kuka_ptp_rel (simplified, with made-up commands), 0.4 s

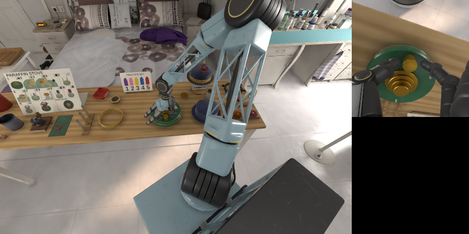R joints 58 40 50 129 -53 34 -44, 537 -130 99, 1 5 -100, 27 96 5, 45, tips 0 -35 176, 30 123 158, 0 33 178, -30 125 157. Torso joints 567. Base. Camera 1 160 871, 50 -35 -79, -57 -82 0

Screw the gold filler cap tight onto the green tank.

PTP_REL {A1 4.90, A2 5.82, A3 8.02, A4 -1.20, A5 -5.85, A6 8.39, A7 -35.09}
GRIP(45.1)
SET_torso({t1 -1.6})
